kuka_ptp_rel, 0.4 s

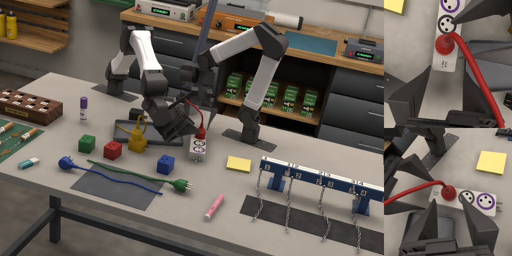R joints 50 48 68 63 43 94, 243 158 76, -55 48 -68, 68 73 -3, 54. L joints 85 -10 138 58 113 -71, 181 142 53, 38 13 -91, 39 -92 3, 71. Camera 1614 781 819, -81 -37 -45, -47 87 13

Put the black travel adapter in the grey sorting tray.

R: PTP_REL {A1 -1.17, A2 -9.59, A3 4.19, A4 4.01, A5 0.00, A6 -1.17}
L: PTP_REL {A1 0.32, A2 -0.98, A3 -0.89, A4 4.11, A5 -0.15, A6 0.48}
